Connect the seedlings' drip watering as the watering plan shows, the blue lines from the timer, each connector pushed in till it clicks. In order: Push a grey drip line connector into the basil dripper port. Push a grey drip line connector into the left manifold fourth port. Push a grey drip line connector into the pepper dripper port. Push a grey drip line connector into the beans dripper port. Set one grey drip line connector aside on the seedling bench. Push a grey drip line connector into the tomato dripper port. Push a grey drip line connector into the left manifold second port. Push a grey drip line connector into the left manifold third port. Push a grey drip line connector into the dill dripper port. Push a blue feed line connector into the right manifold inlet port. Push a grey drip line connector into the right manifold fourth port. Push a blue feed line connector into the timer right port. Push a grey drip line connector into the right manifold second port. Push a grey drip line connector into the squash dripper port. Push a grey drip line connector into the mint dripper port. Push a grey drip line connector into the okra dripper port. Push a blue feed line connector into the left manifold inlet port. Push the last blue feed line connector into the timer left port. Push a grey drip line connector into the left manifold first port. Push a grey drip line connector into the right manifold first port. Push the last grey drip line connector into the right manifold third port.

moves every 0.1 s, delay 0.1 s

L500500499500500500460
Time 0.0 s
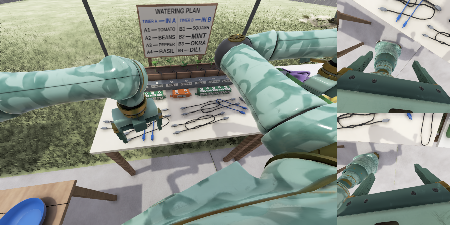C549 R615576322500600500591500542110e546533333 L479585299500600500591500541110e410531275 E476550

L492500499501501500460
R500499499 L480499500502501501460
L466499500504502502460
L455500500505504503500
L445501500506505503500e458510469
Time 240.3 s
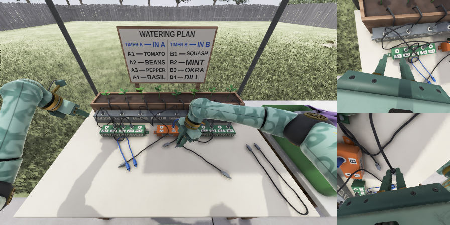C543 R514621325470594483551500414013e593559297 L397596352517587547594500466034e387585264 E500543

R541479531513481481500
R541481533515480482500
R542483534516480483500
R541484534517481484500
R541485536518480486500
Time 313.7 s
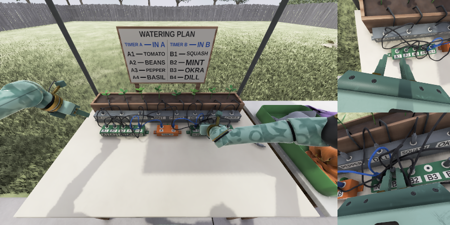C543 R552626360500559581600500500013e607552290 L397596352517586547594500466034e368550256 E500543

R505499508
R505499511
R505500512
R504499512
R503499510
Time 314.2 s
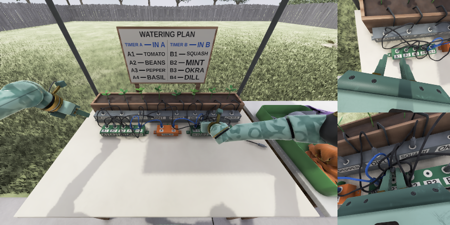C543 R554626365500559581600500500013e606551291 L397596352517586547594500466034e368550256 E500543

R502500507
R500500504
R498499498
R496499492
R495500487
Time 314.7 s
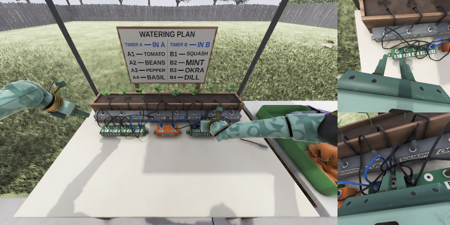C543 R554626366500559581600500500013e606551291 L398596352517586547594500466034e368550256 E500543

R495500485e502501499
R496500487e501500499
R497500491
hold
R500501498
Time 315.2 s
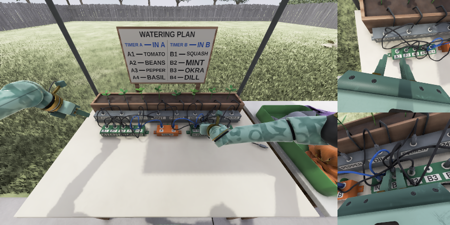C543 R552626360500559581600500500013e607552291 L397596352517586548594500466034e368550256 E500543

hold
hold
hold
R500501499
R500503499
R500505500
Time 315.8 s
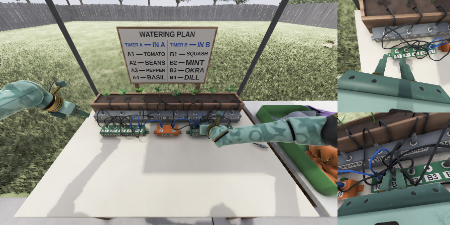C543 R552626360500559581600500500013e607552290 L398596352517586547594500466034e368550256 E500543

R500505500
hold
hold
hold
R501505499
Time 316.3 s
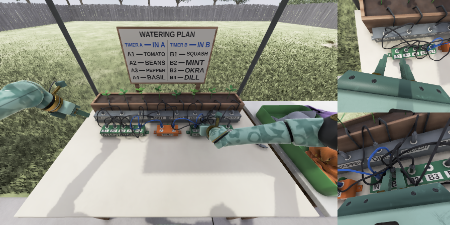C543 R552628361500558581600500500013e607553290 L397596352517586547594500466034e368550256 E500543

R501508499
R501510499
R501511499
R501514499
R501516499
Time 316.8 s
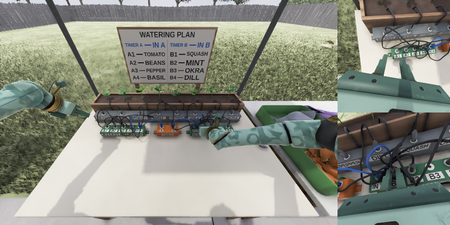C543 R552630361500557582600501500013e606555291 L398596352517586548594500466034e368551256 E500543

R501513499
hold
R501509499
R501505499e498494504
R501502499e498493504
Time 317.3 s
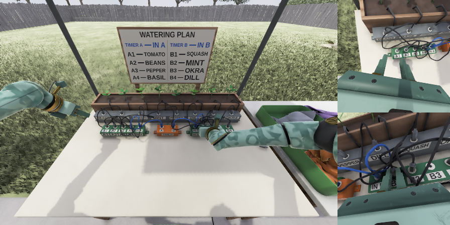C543 R552630361500557582600500500013e606556290 L398596352517586548594500466034e368551256 E500543

R500500499e499496502
hold
hold
hold
R501500498499500499521
hold
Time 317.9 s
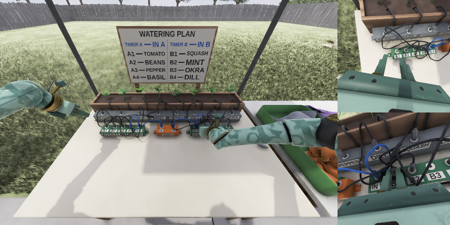C543 R552630360500558581600500500013e606554291 L398596352517586547594500466034e368550256 E500543

hold
R500499500
R499499499
R499495496
R500490490501501501500
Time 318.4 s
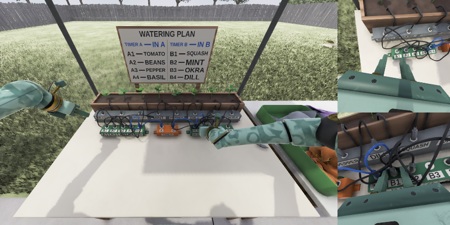C543 R552630360501559581600499500034e606554291 L397596352517586547594500466034e368550256 E500543

R501483482500500501500
R504477475498498500500
R513470471493494499500
R523466468487490499500
R532471471482485498500e541465455
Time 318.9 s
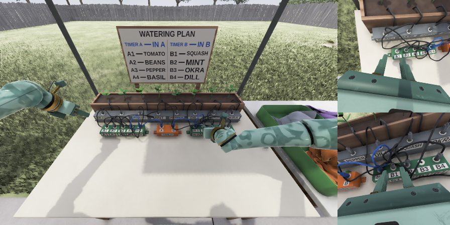C543 R555620350498562578600499503034e615547285 L398596352517586547594500466034e368550256 E500543

R537478475478483497500e537475451
R541485481477482495500e527486458
R541490486477481494500e516489472
R542495489477481493500e507490486
R542498490478482491500
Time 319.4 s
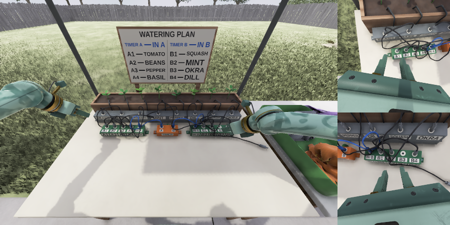C543 R574610338485587547594498533034e631535264 L397596352517586547594500466034e368550256 E500543

R543500491478482489500
R542502492478482487500
R543505493479482485500
R544507494480483484500e487501522
R545509494481483483500
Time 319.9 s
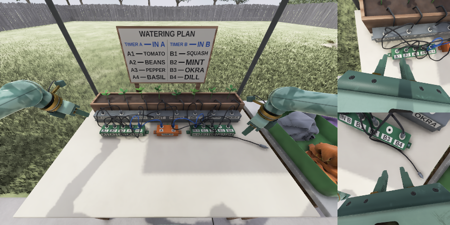C543 R596610334495600507578500562034e629532267 L397596352517586548594500466034e368550256 E500543

R544511495482484481500
R543514497483484479500e482511526
R542516499484485478500e482515523
R539519499485486478500e481518522
R535520499487487478500e481523521
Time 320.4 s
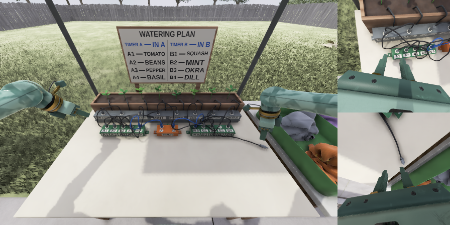C543 R618617332529594480557500582034e621536279 L397596352517586547594500466034e368550256 E500543

R527522499489490479500e480525519
R520522500491493482500
R513520500494496486500
R507516500496498490500
R503510500498499494500e492514504
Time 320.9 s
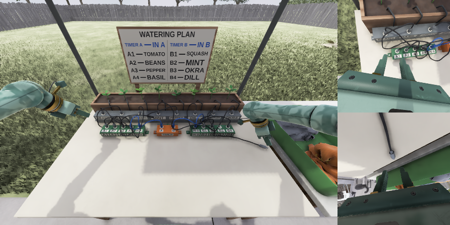C543 R630629332560574470544501590034e611548288 L397596352517586547594500466034e368550256 E500543

R501504500e499510499
hold
hold
hold
hold
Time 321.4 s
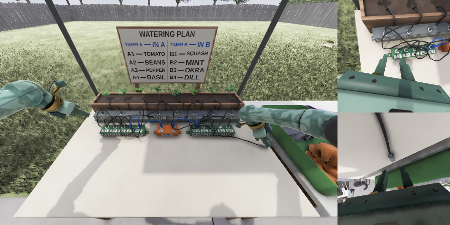C543 R631631332564571470543500590034e609552289 L397596352517586548594500466034e368550256 E500543

R499507502500500500494
R497514504
R497518503500499499500
R498516502
R499513500
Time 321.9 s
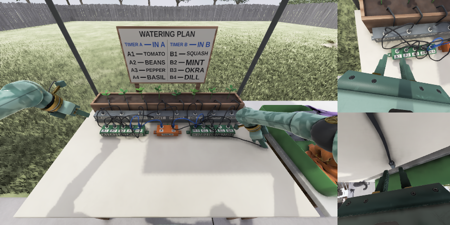C543 R630637333564570470542500591028e606556290 L397596352517586547594500466034e368550256 E500543

R500509500
R500505500
R500502500
hold
hold
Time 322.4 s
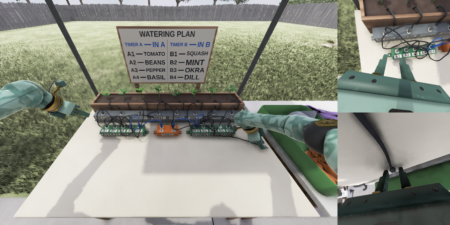C543 R630641333564570470542500591028e603559291 L397596352517586547594500466034e368550256 E500543

hold
R500499500500500500472
hold
hold
hold
R499493500501501502500
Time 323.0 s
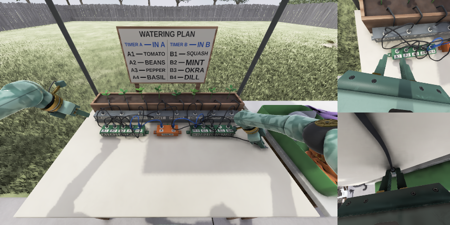C543 R630641333564570470542500591015e603559291 L397596352517586547594500466034e368550256 E500543

R497483500502501504500
R493472500504504508500
R485464501507508514500
R478462504510512518500
R472465506513516521500
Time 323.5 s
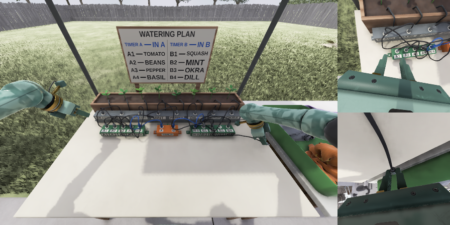C543 R627630334554579471547499588015e611550287 L397596352517586547594500466034e368550256 E500543

R468471507515518521500e519478483
R467477508516518521500e518483482
R466481510517518520500
R467484511518519518500
R467486512520519517500
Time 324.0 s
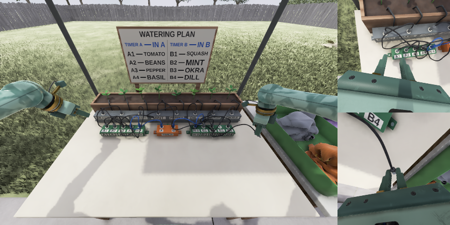C543 R611616338516598485571499570015e621540279 L397596352517586547594500466034e368550256 E500543

R467488513521519516500
R469490514522519514500
R469493515523519513500
R470496516523519511500
R471498517524519509500
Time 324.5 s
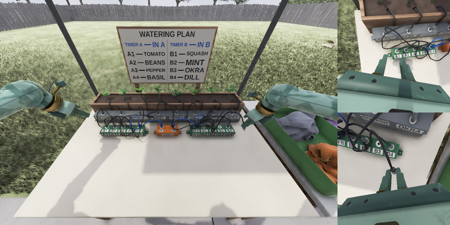C543 R595610345492597521591499541015e629540268 L397596352517586547594500466034e368550256 E500543

R472502518524519507500
R473507517524518506500
R475513517521515504500
R480519517518512502500
R485522515513509501500e488519515
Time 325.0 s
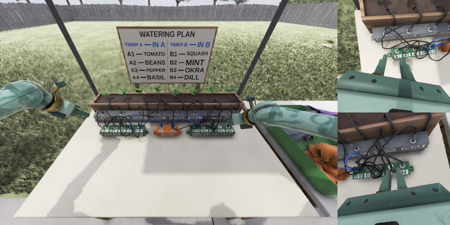C543 R581613354495580560600499509015e629546267 L397596352517586547594500466034e368550256 E500543

R492520511507505501500
R497515506503502501500
R499508502
hold
hold
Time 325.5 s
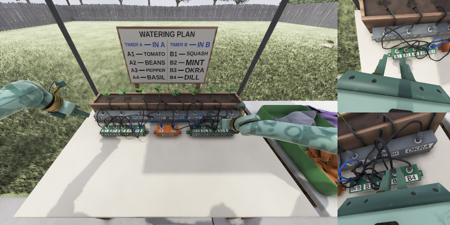C543 R577621359500572569600501500015e624553272 L397596352517586547594500466034e368550256 E500543

hold
R500504502500500499500
R500507504
R499510504
R499510502
R500510500
